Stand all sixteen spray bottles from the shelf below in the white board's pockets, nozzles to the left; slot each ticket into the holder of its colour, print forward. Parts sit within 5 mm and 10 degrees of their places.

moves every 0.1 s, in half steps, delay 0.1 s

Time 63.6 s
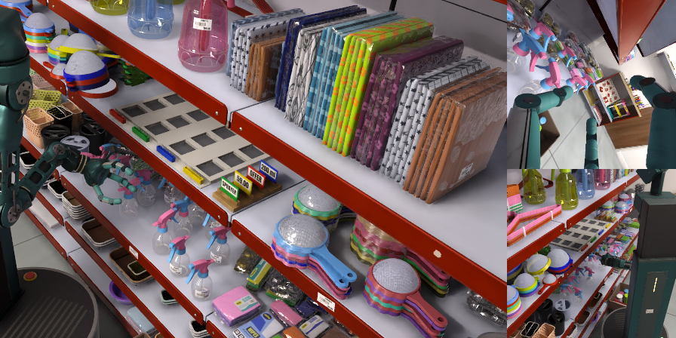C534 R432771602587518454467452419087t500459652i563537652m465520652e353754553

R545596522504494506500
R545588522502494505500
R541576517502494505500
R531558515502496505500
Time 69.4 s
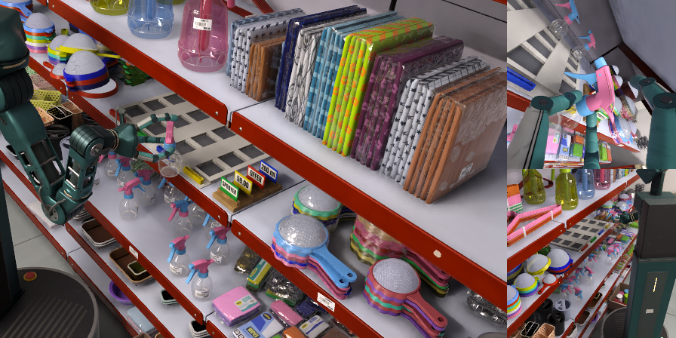C534 R465700583589515542544455423066t500474653i563537652m478513654e400745555

R537476602496474498500
R538488605496476500500
R538496605497476501500
R538500605496476503500
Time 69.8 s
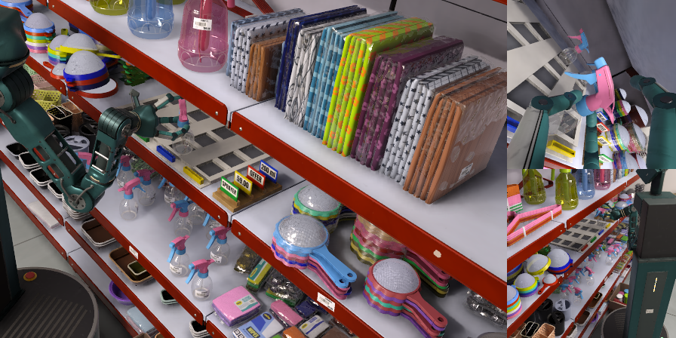C534 R473697605580516557557453433066t500474653i563537652m478513654e412740564

R538502605496476503500
R537502607497476501500
R536504606497478501500
R536502606497478501500
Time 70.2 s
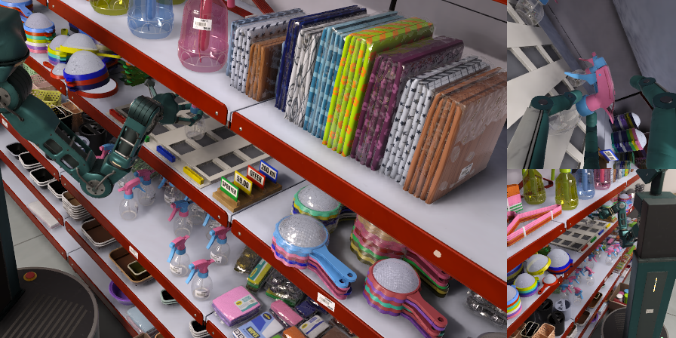C534 R480697627569519570569453445066t500474653i563537652m478513654e419735576

R536502606497480501500
R536502606497480501500
R535502608497480501500
R533500607497480501500
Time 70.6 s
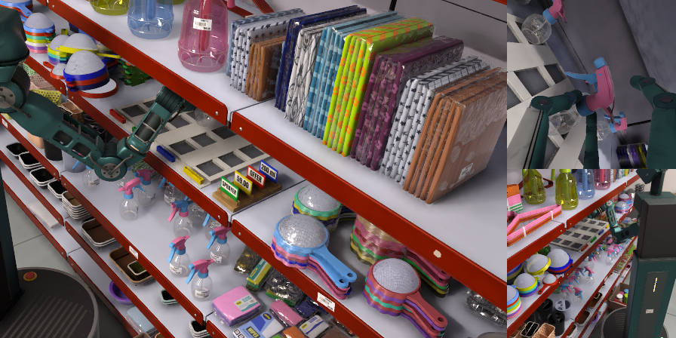C534 R487697650558521579577452457066t500474653i563537652m478513654e425727588

R533502607497480501500
R533504607497482501500
R530508599497484501500
R526510588497486501500
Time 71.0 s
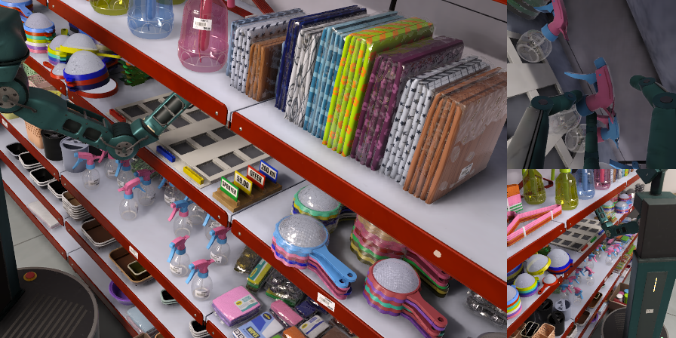C534 R493698673546523586582452468066t500474653i563537652m478513654e430715599

R522512570497488501500
R515514552498492499500
R510512529500496500500
R503506512500498500500
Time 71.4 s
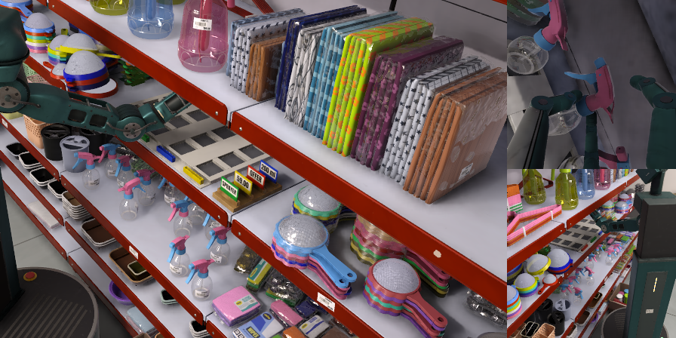C534 R496701685540524588584452475066t500474653i563537652m478513654e433706605

R502500501
hold
hold
hold
R501510498501502503500
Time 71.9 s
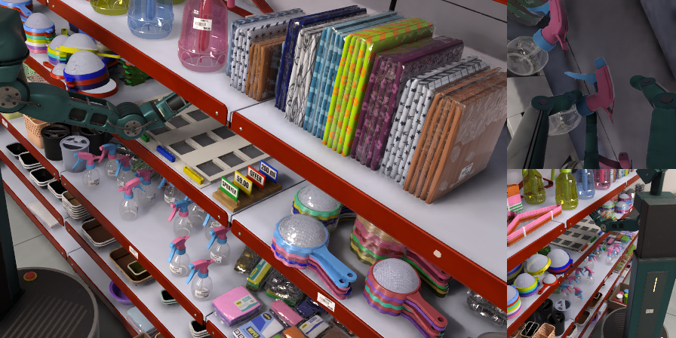C534 R496701685540524588584452475066t500474653i563537652m478513654e433706605

R500518496
R500524496501502503500
R499522497
R498520499
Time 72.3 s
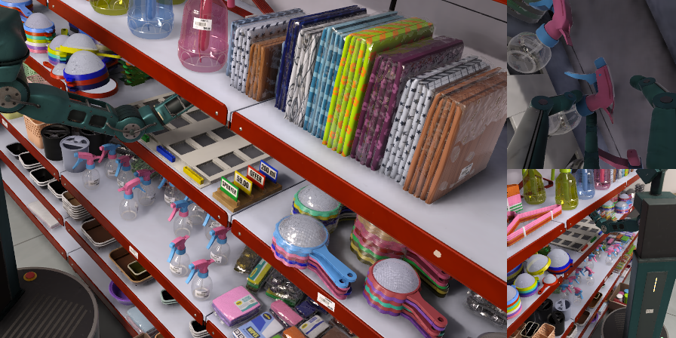C534 R496705684541524588585454474066t500474653i563537652m478513654e432709604

R500512500
R499506497
R500504496
R500504496
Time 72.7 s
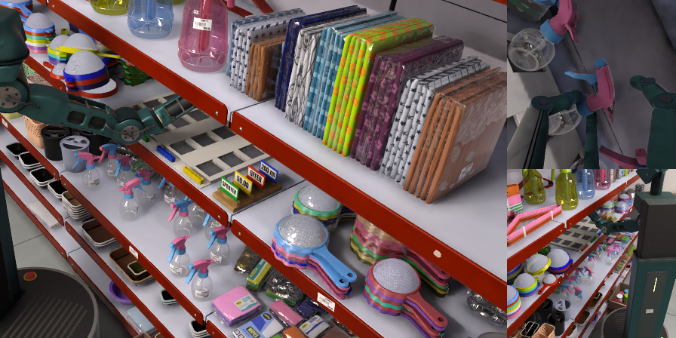C534 R496707684541524588585454473066t500475653i563537652m478513654e431710604

hold
R500502500
hold
Rt500494499m495503500
Rt500496498m496502499
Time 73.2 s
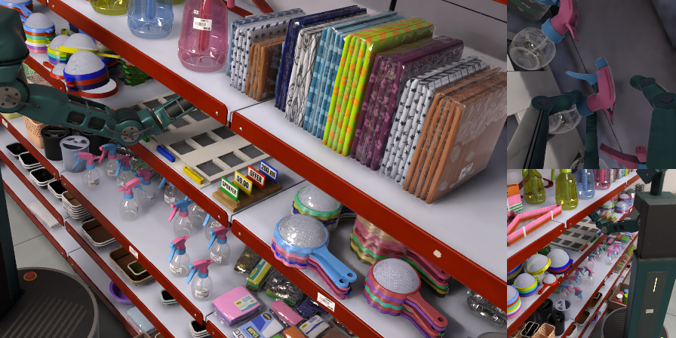C534 R496707684541524588585454474067t500474653i563537652m477513654e431710604

Rt500496498
Rt500493499m496502499
Rt500490501m495503500
Rt500490501
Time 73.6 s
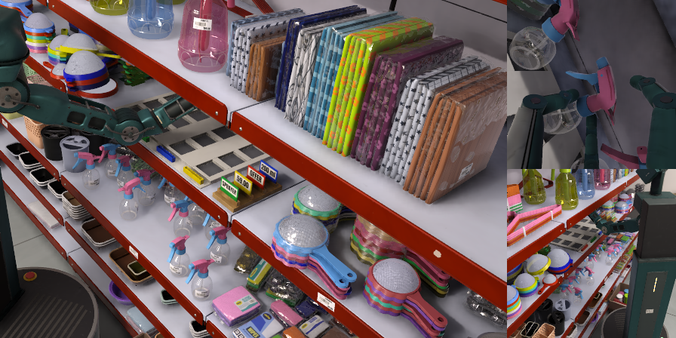C534 R496707684541524588585454474077t500465651i563537652m472516653e431710604

Rm495503499
Rm495503499
Rm495503499
hold
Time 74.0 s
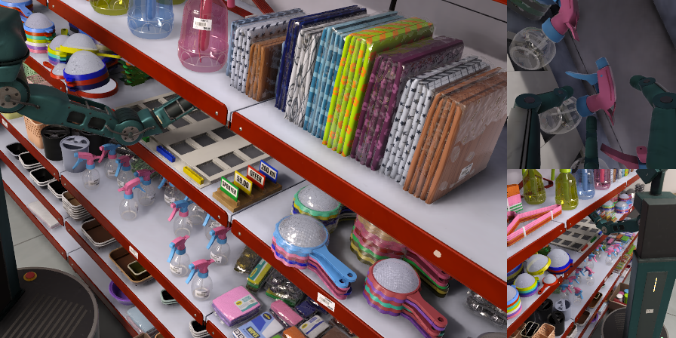C534 R496707684541524588585454474085t500459652i563537652m467519652e431710604

Rm498501500
hold
hold
R487502476500504500500
R473506449503506499500
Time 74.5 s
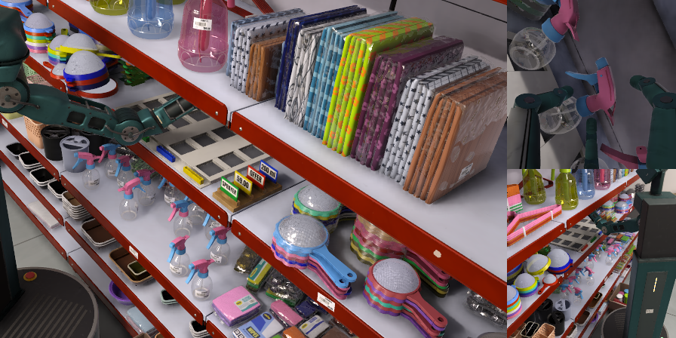C534 R495707682542524588584454473086t500459652i563537652m465520652e431712603

R459510423503508499500
R451510408504510497500
R447512399504512497500
R443512397504512497500
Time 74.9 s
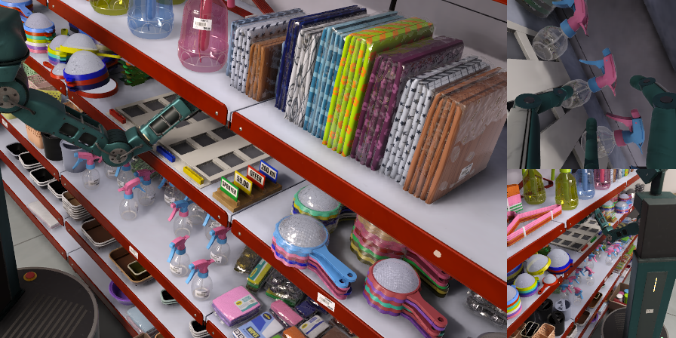C534 R486709664548522585581453466086t500459652i563537652m465520652e422728593

R443512397504512497500
R442510399504514497500
R442510399505514498500
R439512400504514495500
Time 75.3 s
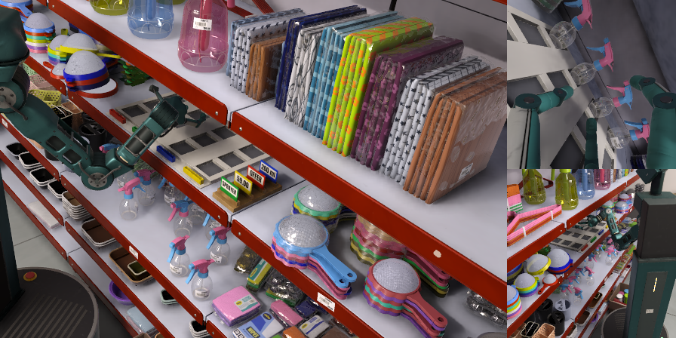C534 R474711643557519580577453456086t500459652i563537652m465520652e411741582

R439512400504516495500
R439512400504516497500
R440514402504516497500
R440516402504516495500
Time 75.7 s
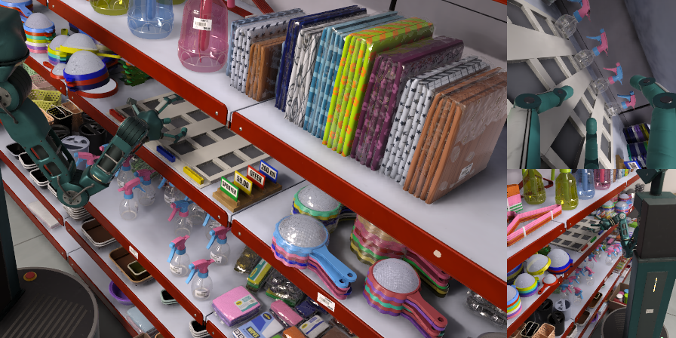C534 R462714622566515573570452447086t500459652i563537652m465520652e396750572

R440522404506518496500
R440530404506518496500
R449546411506518496500
R463564420505518498500
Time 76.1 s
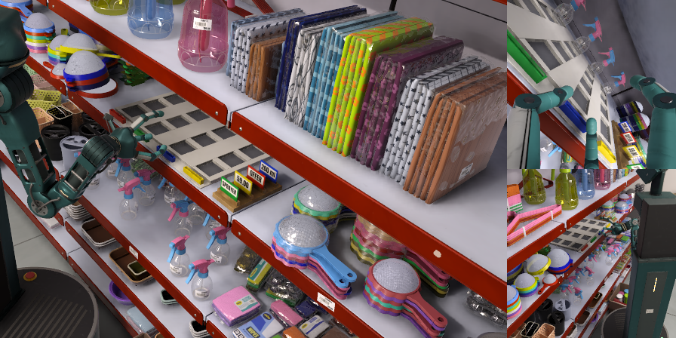C534 R450720602575510565561453436086t500459652i563537652m465520652e376756568

R485586435503514499500
R505600447500510500500
R517606455497508501500
R523606456496506503500
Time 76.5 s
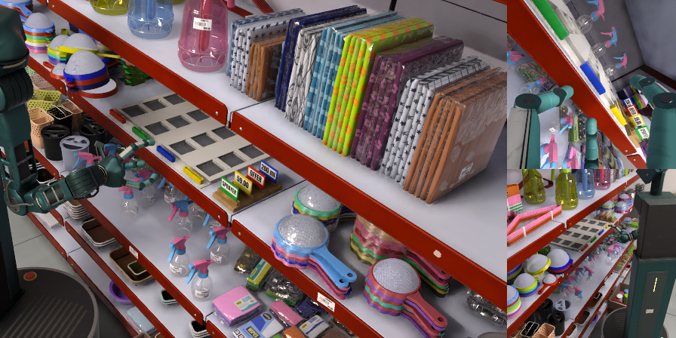C534 R449739590580509559556453431086t500459652i563537652m465520652e362757573

R524606456494502504500
R523604453494500504500
R522604450492500503500
R521602448492498503500
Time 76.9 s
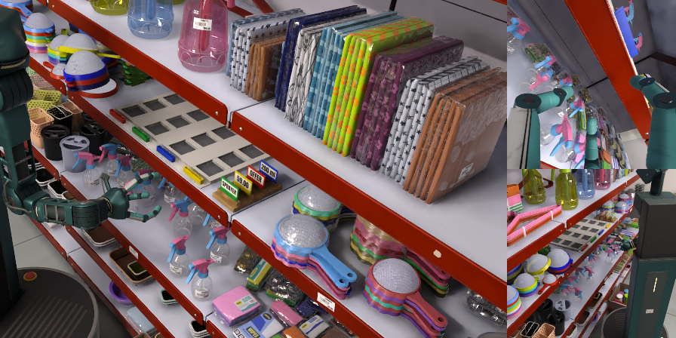C534 R454761581580512558556451433086t500459652i563537652m465520652e364757572

R522600446493496505500
R522600444493494505500
R526598441493490505500
R529594441494484508500
